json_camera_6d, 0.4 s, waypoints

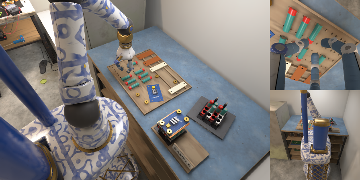R -48 -119 923, -2 62 78, -55 -66 51, 29, tips 0 -22 146, 19 11 147, -20 12 146. Base. Camera 1597, 2 -61 -79
{"arm": {"position": [-0.048, -0.119, 0.923], "rotation": [-0.834, 0.421, -0.356, -0.551, -0.659, 0.511], "gripper": 0.029, "thumb": [0.000, -0.022, 0.146], "index": [0.019, 0.011, 0.147], "middle": [-0.020, 0.012, 0.146]}, "base": [0.000, 0.000, 0.000]}

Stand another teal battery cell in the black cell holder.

{"arm": {"position": [-0.051, -0.085, 0.973], "rotation": [-0.837, 0.417, -0.354, -0.547, -0.666, 0.507], "gripper": 0.030, "thumb": [0.000, -0.022, 0.146], "index": [0.019, 0.011, 0.147], "middle": [-0.020, 0.012, 0.146]}, "base": [0.000, 0.000, 0.000]}
